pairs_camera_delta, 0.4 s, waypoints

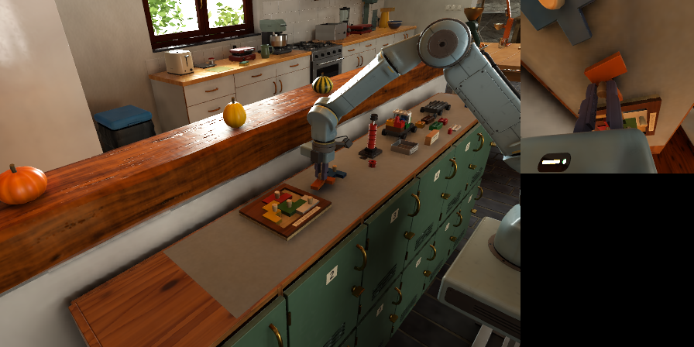R 194 5 1020, 6 88 47, 67 32 -68, 14. Camera 541, -6 -88 -47

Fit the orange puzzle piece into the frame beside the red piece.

position x=-13 y=-30 z=-27 rotation rx=+1.4 ry=+19.6 rz=+10.6 grip=-4
